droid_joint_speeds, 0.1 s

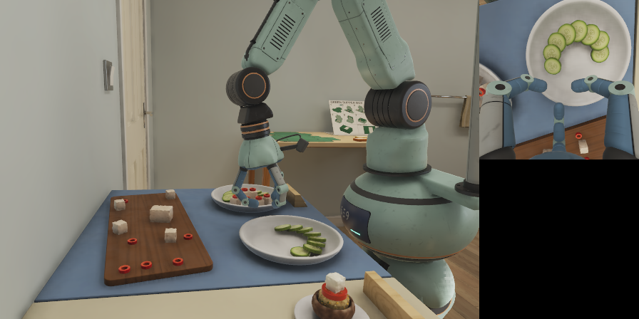R joints -15 23 120 7 42 -38, 339 123 73, -22 5 -97, 67 74 -11, 41, tips 0 -29 133, 25 15 133, -25 14 133. Torso joints 291. Base. Camera 525 780 309, -17 -96 -20, -98 17 3

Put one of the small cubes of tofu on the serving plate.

[0.00, 0.00, 0.00, 0.00, 0.00, 0.00, 0.39, 0.000, -0.174, 0.045, 0.173, 0.091, 0.053, -0.173, 0.091, 0.054, 0.000, 0.000, 0.000, 0.00]
